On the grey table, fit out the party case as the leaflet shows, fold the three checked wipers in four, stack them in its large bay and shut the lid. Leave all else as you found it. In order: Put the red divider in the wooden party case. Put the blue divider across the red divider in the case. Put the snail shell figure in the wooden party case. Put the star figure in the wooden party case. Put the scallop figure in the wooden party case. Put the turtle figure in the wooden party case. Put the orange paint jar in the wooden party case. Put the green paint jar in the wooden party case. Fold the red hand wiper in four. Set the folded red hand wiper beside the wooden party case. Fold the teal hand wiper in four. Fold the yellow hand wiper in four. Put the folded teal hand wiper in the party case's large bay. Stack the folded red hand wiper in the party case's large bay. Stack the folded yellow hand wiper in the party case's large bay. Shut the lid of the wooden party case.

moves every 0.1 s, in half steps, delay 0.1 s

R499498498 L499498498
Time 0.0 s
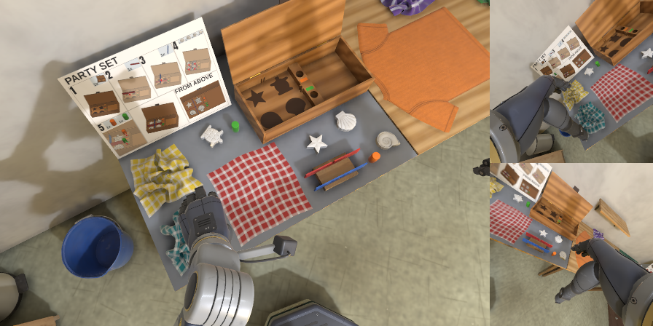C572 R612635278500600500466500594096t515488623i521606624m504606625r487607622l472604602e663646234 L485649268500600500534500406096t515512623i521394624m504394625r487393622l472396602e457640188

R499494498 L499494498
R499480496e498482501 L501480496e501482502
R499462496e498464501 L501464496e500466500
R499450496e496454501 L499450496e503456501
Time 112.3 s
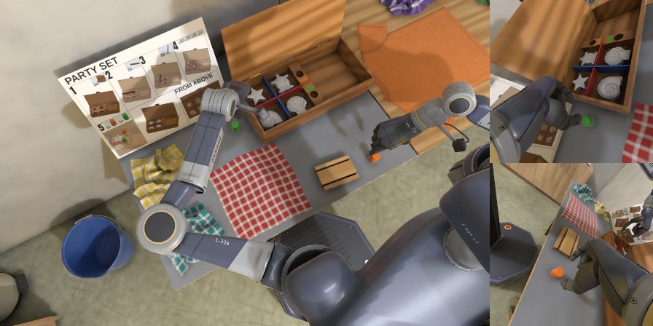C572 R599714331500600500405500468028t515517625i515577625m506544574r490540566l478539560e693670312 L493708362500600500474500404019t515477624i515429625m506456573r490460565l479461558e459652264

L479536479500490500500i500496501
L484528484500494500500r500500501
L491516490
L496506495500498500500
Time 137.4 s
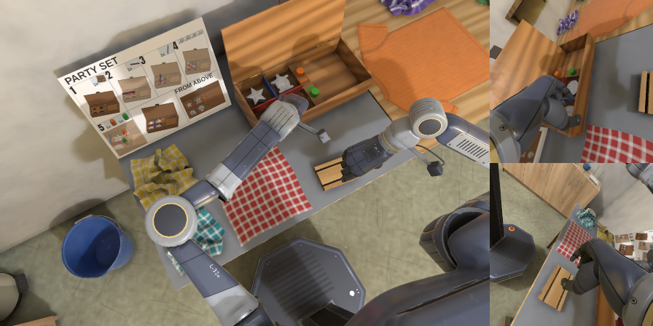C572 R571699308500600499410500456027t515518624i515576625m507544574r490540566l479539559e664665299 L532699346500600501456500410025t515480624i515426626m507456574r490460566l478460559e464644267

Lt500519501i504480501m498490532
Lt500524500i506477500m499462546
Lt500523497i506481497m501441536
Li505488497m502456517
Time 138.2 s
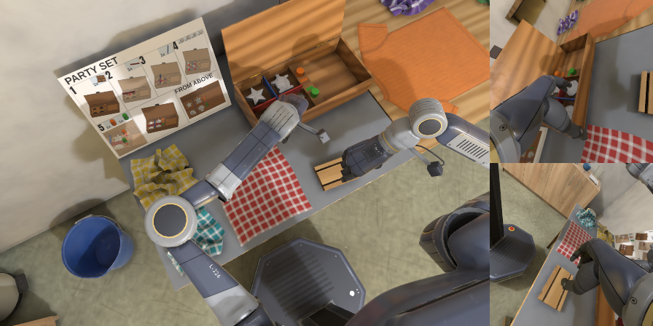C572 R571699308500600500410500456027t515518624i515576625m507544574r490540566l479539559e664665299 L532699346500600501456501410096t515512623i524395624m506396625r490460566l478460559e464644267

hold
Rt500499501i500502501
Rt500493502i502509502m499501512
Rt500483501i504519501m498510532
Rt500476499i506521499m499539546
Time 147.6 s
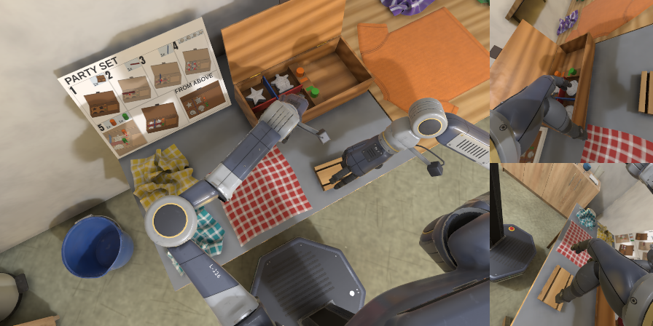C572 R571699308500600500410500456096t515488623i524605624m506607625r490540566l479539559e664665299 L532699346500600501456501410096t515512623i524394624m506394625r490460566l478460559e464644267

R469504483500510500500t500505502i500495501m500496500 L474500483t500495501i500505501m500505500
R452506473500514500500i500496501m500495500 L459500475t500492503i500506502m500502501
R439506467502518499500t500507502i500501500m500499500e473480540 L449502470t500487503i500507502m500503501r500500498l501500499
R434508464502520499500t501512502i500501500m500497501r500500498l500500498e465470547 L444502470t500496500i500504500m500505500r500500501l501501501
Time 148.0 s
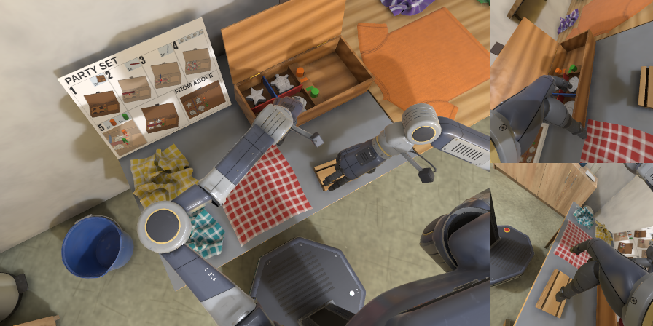C572 R565700305500600499408500462094t515492624i523598627m506603625r490540566l479539559e661665302 L527700344500600501456501410095t515508624i524399625m506397625r490460566l478460559e460645264

R434508464501520502500t500503500i500498499m500495500r500500501l501500500e457470549 L444502470m500508499r500500501
R434508464501520502500t500500499i500494499r500500501e448474554 L445502467t500502499i500501499m500504499r500500501l500500501
R434510464500522500500t500502499i500492499m500493500l500500501e435470561 L447504466t500497499i500503500m500505500
R434508464500522500500t500502499i500498499m500495500 L446502469t500494499i500505500m500505500e467504456
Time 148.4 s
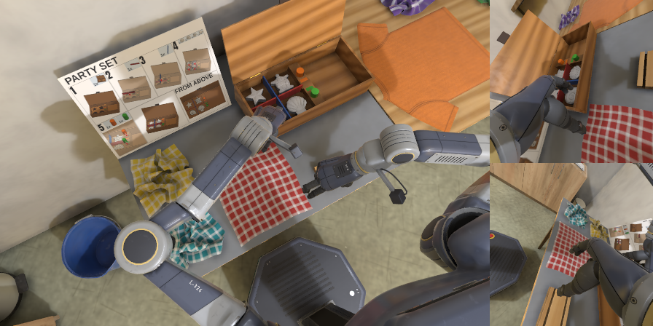C572 R551702298500600500403500476083t515498625i523595626m506598625r490540566l479539559e652658314 L515700337500600501456501410084t515503625i524403625m506404625r490460566l479461560e451646255

R434508464501520502500t500506500i500496500m500492500 L444506470t500494500m500505500e468500453
R434508464501520502500t500503500i500495500m500495500 L446508469t500496500i500504500m500505500
R436512464501520502500t500504500m500495500 L450514468500498500500t500496500i500504500m500505500
R437514466501520502500t500503500i500495500m500495500 L450516470500494500500i500504500m500505500
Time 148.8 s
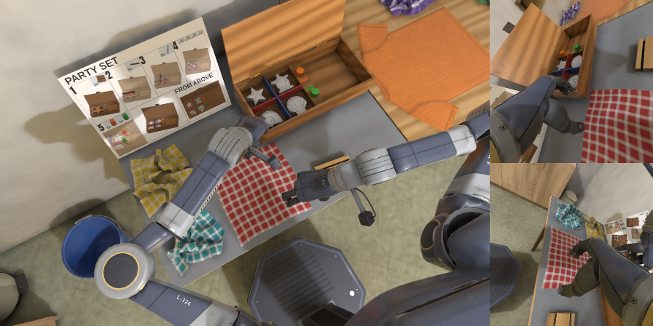C572 R537704290500600500400500491071t515503625i523589625m506590625r490540566l478539559e633651326 L503702331500600501456501410073t515497625i524409626m506409625r490460566l479461560e444647244

R437516466500520500500t500503500i500495500m500495500 L451520472498492501500t500496500i500504500m500505500
R437518466500520500500t500503500m500495500 L451524472498492501500t500496500i500504500m500505500e483508461
R439520467501518502500t500503500i500496500m500495500 L453528471500490500500t500496500i500505500m500505500
R439522467501516502500t500503500 L453528471500490500500t500496500i500504500m500504500
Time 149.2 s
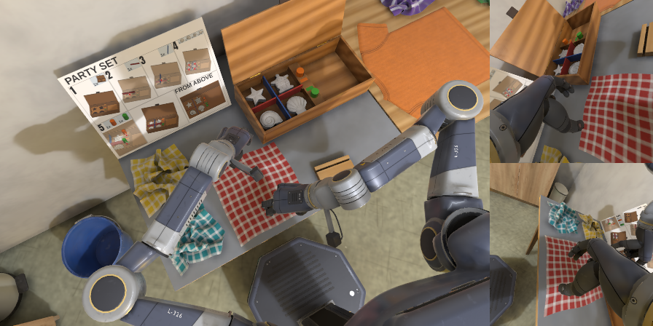C572 R522708283500600500400500505062t515507625i523583625m506584626r490540566l478539559e609652332 L492706325500600500461500408063t515492625i524414626m506416625r490460566l479461560e439650235

R438524465500516500500t500504500i500496500m500496500e396516496 L454528473500492500500t500496500i500505500m500505500
R438524465500518500500 L454528473500492500500t500496500i500505500
R441524466500518500500t500504500i500496500m500496500 L455528472500492500500t500496500i500505500m500504500
R444526470501516502500t500504500 L460532475498492501500t500496500i500504500e492512469
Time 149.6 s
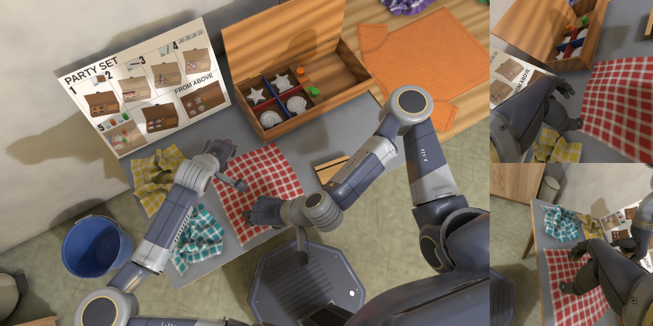C572 R509713276500600500402500518054t515511625i523579625m506579626r490540566l478539559e586656331 L481713319500600501467501406052t515488625i524420626m506421625r490460566l479461560e436653225

R451530472501514502500t500504500i500497500m500497500 L468536479498492501500t500496500i500504500m500503500
R469536481500510500500t500504500 L481540487t500499500i500501500m500501500
R487542492t500505500i500498500m500498500 L492540494t500494499i500504499m500503499r500500499l500500499
R497536499t500502500e497518497 L500532500t500497500i500501500m500501500l501500500
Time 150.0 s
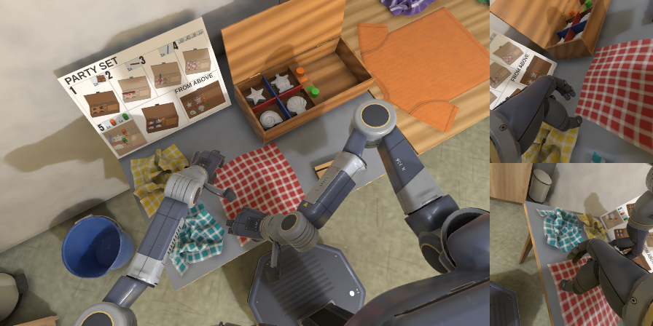C572 R498720270501600500404501528046t515515625i523576625m506576626r490540566l478539559e571662326 L474721314500600500472500404044t515483625i524425626m506425625r490460566l479461560e435657219

R502526499t500508499i500495499m500495499r500500498l501500499e499510498 L503522501t500496500i500503500m500502500
R502514499t500502500i500499500m501500500r499500500l501500500 L504512499t500501500i500499500m500500501l500500501
Rm500501500r500500501 Lt500501500
Rm500502500r500500501l500500501 Li500499500
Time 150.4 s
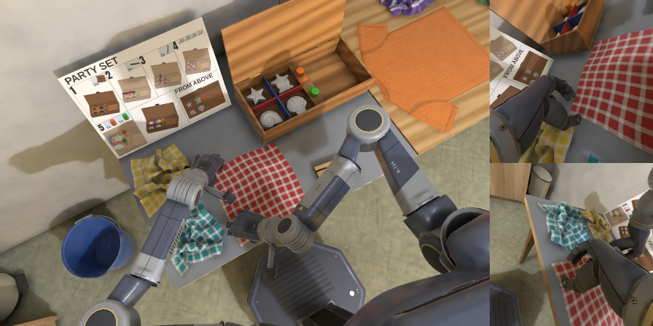C572 R497726270501600500404501528036t515521624i523572625m506572625r490540565l479539559e570665325 L474726315500600500472500404038t515480624i524427625m506426625r490460566l479461560e435660219

Rt500499500
hold
Lr500500501l500500499
L504498501
R502498499
hold
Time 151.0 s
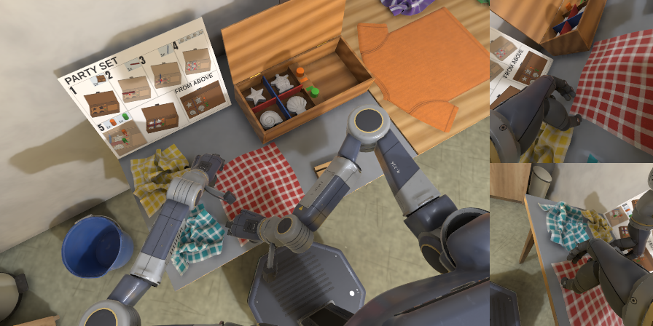C572 R497726270500600500404500528039t515520625i523574625m506574625r490540566l479539560e570665325 L474726315500600500472500404040t515481624i524426625m506426626r490460566l478461559e435660219

R503498501
hold
hold
R502502499 L504500501t500499500
R503506501t500502500i500499500 L504504501m500501500
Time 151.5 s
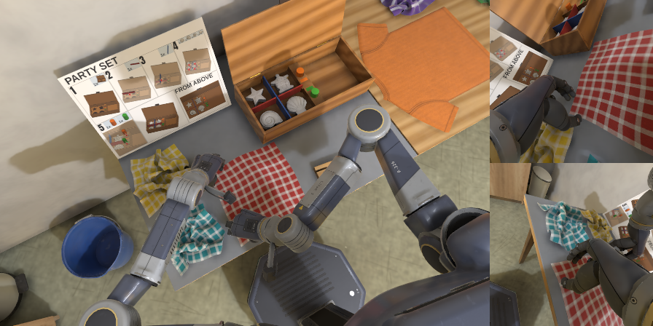C572 R497726270500600500404500528039t515520625i523574625m506574625r490540566l479539560e570665325 L474726315500600500472500404040t515481624i524426625m506426626r490460566l478461559e435660220

R503510503t500501500m500499500 L506510500t500495499i500502500m500503499r500500499
R502512506t500502500i500498500m500498500 L506512500t500498500m500502500
R502514506t500505499i500498500r500500499l500500499 L506514500t500497500m500502500e502504508
R504514505t500501500i500499500r500500499l500499500 L506514498t500502500i500499500m501500500e502504508
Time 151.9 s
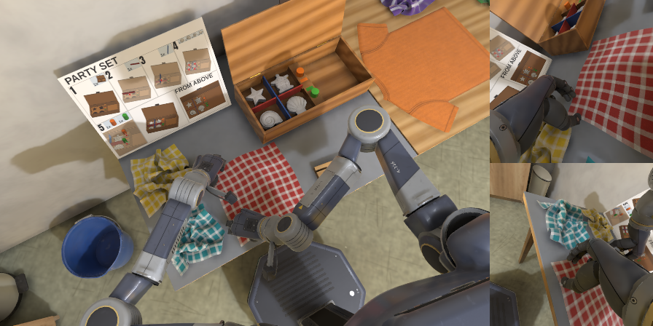C572 R497728271500600500404500528037t515521625i523572625m506573625r490540566l479539560e571666325 L475728315500600500472500404035t515478624i524427625m506428625r490460566l478461559e436661220

R503512503m500499500r499500500l501500500 L504512499t500501500i500501500e502506506
R503510501r500500501 L502510499i500501500e501508504
R502508499 L502506499e501506502
R502506499 L502504499e501504502
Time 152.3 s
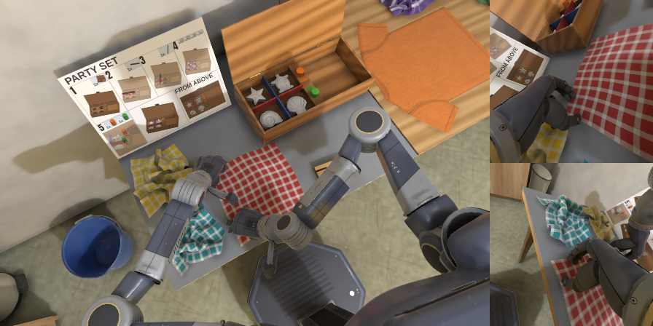C572 R497731272500600500404500528034t515522624i523571625m506572625r490540566l479539560e572667326 L475731315500600500472500404036t515479624i524428625m507428625r490460566l478461559e436662221

hold
hold
Ri501501500
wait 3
R502500499501500504500 L501500497504500499500
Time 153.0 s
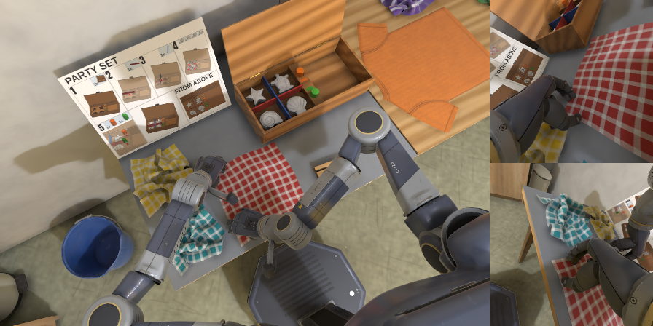C572 R497732272500600500404500528035t515522625i524572625m506572625r490540566l479539560e572668325 L475732315500600500472500404035t515479624i524428625m507428625r490460566l478461559e436663221

R504502499502500506500t500501500 L501502497506500498500t500497500i500502500m499502500
R504502499501500504500t500506499i499497500m500498500r500500499l500500499 Lt500493499i500503499m499503499
Rt501512498i499495499m500495499r500500497l500500497 Lt501486497i499506499m499506498r500500497l501500498
Rt500501500i500498500m500498500r500500499l499500500 Lt500499500i500500501m500501500r500500501l501500500
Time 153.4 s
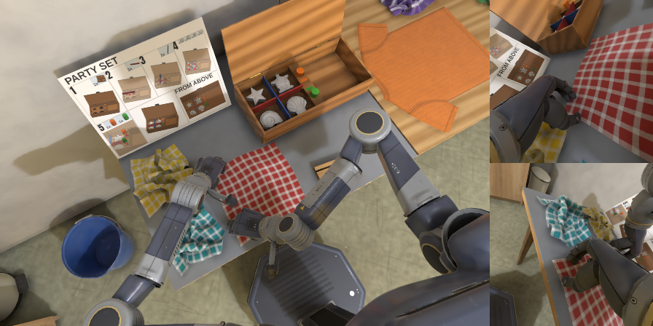C572 R497732272498600501404498528031t515525624i524570625m506571625r490540566l479539559e573669326 L475732315501600502472502404029t515475624i523431625m506431624r490460565l478461559e436664219

Rr500500501l500500501 Lt500499500i500501500m500501500r500500501
Rt500497501i500499501m500499501 Lt499505502i501500501m501500502
Rt500501500i500499500m500499500 Lt500499500i500502499m500501500
Rt501508499i499496499m500496499r500500497l500500498 Lt501492499i500505499m500505499r500500497l500500498
Rt501511497i499494498m500495498l501500497 Lt501490498i499506499m500506498
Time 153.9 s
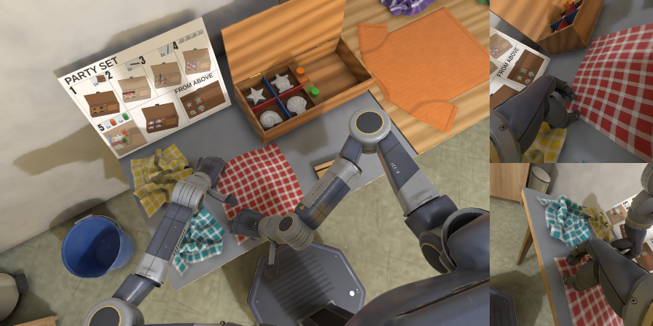C572 R497732272498600501404498528024t515528624i524568625m506568625r490540566l479539559e573669326 L475732315501600502472502404022t515470623i523434625m506433625r490460566l479461559e436664220

Rt501510498m500495499r500500497 Lt499503502i500500501m500501501r500500501l500500501
Rt501509498i500495499m500495499r500500497l501501497 Lt499504501i500498501m500499501r500500502
Rt500505499r500500497 Lt499509502i501497501m500498501
Rt500501500r500500497l500500498 Lt499505501
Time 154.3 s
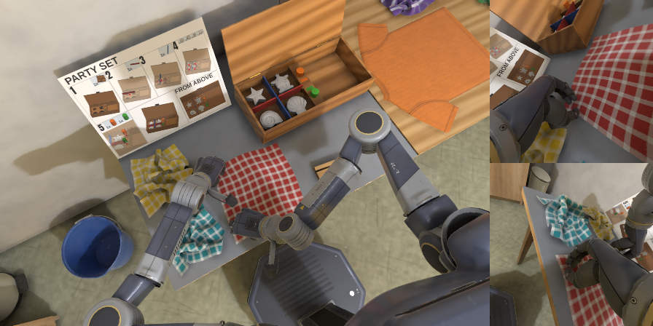C572 R497732272498600501404498528006t517541621i523561624m506561623r490540562l479540556e573669326 L475732315501600502472502404016t515467623i523435625m506436625r490460566l479461559e436664220

Rt498489503i501502502m500502502r500500505l500499504 Lt500499500i500502500m500502500
Rr500501505l500499505 Lt501492499i499505499m500504499r500500498l500500498
Lt501488497i499507498m500506498r500500497
Rt500498501i500500501m500499500r500500502 Lt501487496i499506498m500506498l501500497
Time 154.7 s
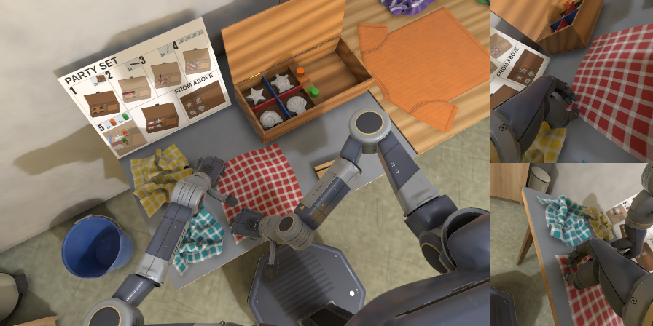C572 R497732272498600501404498528013t515534623i524562625m506562625r490540565l479539559e573669326 L475732315501600502472502404011t516464623i523438625m506438624r490460565l479461558e436664220

Rt500503500i500499499m500498499r499500500 Lt501489496i499506498m500506498r500500497
Rt501508498i499496498m500496498r500500497l500500498 Lt500494498r500500497l501499498
Rt501511497i499495498m500495498l501500497 Lt499513504i501496502m500496502r500500504l500500503
Rt501510497i499495499m500495499r500500497 Lt499509504m500497502r500500504
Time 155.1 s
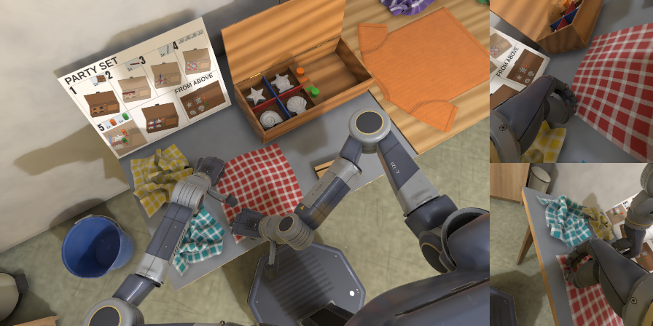C572 R497732272498600501404498528006t515538623i523559624m506560624r490540564l479539558e573669326 L475732315501600502472502404000t516454620i522443623m506444622r491460561l479460556e436664219

Rt501512496i499494499m500494498r500500497l501500497 Lt499509504i501498502m500498503r499500504
Rt499491503i501505502m500504502r500500503l500500503 Lt500501501i500498501m500500501
Rt500497502i501501501m500501501r500500503l500500502 Lt500494498i500503499m500504499r500499498l500500498
Rt499492503i501501501m500501502r500500504l500500503 Lt501487496i499507498m500507497r500500497
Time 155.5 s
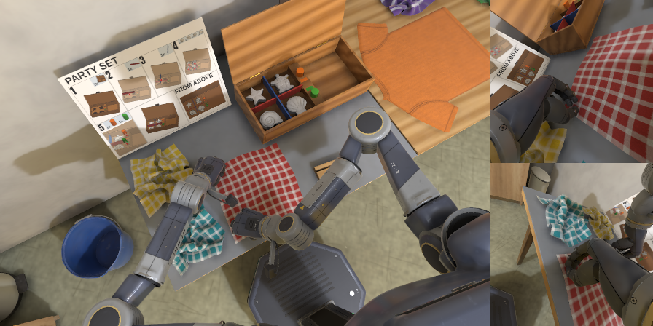C572 R497732272498600501404498528001t516542622i523557624m506557624r490540564l479539558e573669326 L475732315501600502472503404006t516462623i523440625m506441625r490460566l479461559e436664219

Rt500499500m500499500 Lt501487495i499507498r500500497l501500497
Rt501508498i499496499m500496499r500500498l500501499 Lt501490496i499505498m499505498r500500497l501500497
Rt502515495i499493498m500493497l500500497 Lt501494498r500500497
Rt501514494i499493497r500500497 Lt499506503i501501501m500501502r500500504l500500503
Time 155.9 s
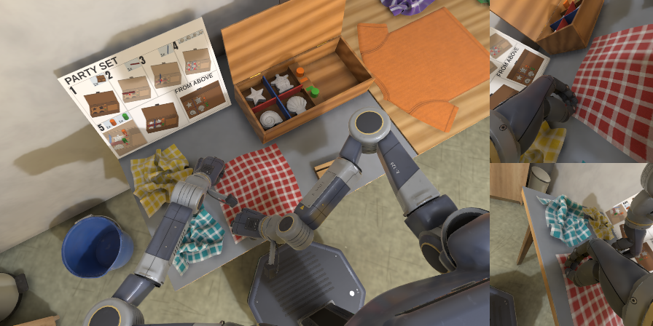C572 R497732272498600501404498528000t516544622i523555624m506555624r490540564l479539558e573669326 L475732315501600502472502404000t516453621i523445624m506446623r490460562l479461556e436664219

Rt501512495i499493498m499494498r500500497l501500498 Lt499505503i501500501
Rt499494503i500500501m500500502r500500503l500500503 L504498499t499503502i501501501m501502501
Rt499495503i500499501m500499502 Lt500499502i500503501m500504501
Rt499498503i500497501m501498502 Lt500498501
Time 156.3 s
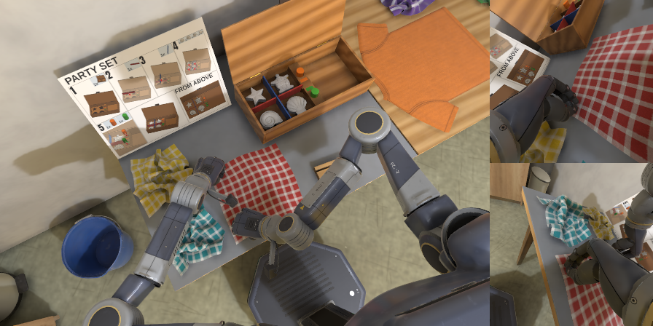C572 R497732272498600501404498528000t515544623i523554625m506553624r491540564l479539558e573669326 L475732315501600502472503404000t515458624i524445625m506448625r490460566l479461559e436664219

Rt500501501i500496500m500496500 Lt500496500i500505500m500505500
Rt500503501i500495500m500495500 Lt500495499i500506498
Rt500504500i500494499m500495500 Lt500494498i499504499m500503498
Rt500508497i499495498m500495497r500500499l500500499 Lt501485495i498507497m499507496r500499498l500500498
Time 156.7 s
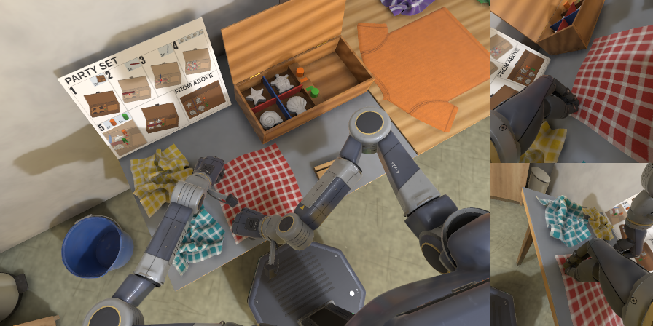C572 R497732272497600501404497528000t515543625i524552626m506551626r491540566l479539560e573669326 L475732315501600503472503404000t515458625i524450625m507451626r490460566l479461559e436664220

Rt501520493i497489496m499489495r500500497l500500497 Lt502478491i497510496m498511494r500500497
Rt502527490i496487495m498487493l501500497 Lt502477490i497511495m499511494r500500497l501500497
Rt502526490r500500497l501501497 Lr500500497
Rt502526489r500500497l501501497 Lr500500497l501499498
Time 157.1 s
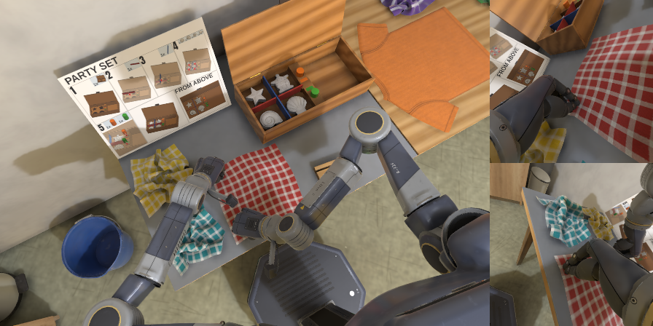C572 R497732272498600501404497528000t516544625i525548625m507548626r491540563l479539557e573669326 L475732315501600502472502404000t515450623i525451625m503456623r490460563l479461557e436664220

Lt502486493m502505497r500500497l500500498
Rr499500497l500500498 Lr500500497l500500498
Rr499500497l500500498 Lr500500497l500500498
Rl500500498 Lr500499497l500499498
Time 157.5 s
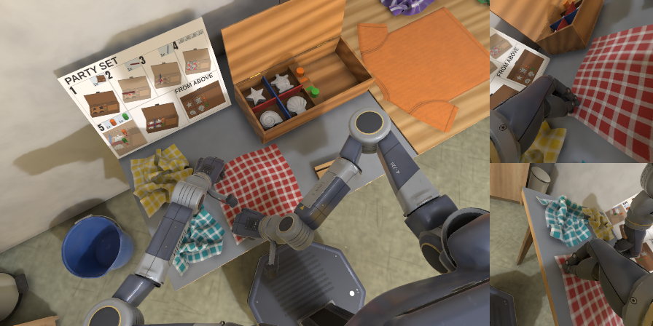C572 R497732272498600501404497528000t516545625i526548625m507548626r490540560l479540554e573669326 L475732315501600502472502404000t516446621i525451625m506460621r490460560l479460554e436664219

Rr500501498l500501498 Ll500499498
hold
Rr500501499l500501499 Lr499499499l500499499
Rr500501499l500501499 Ll500499499
Lr500499499
Rr500501499 Lr500498499
Rr500501499 L502500499
Rr500502499 L502502499
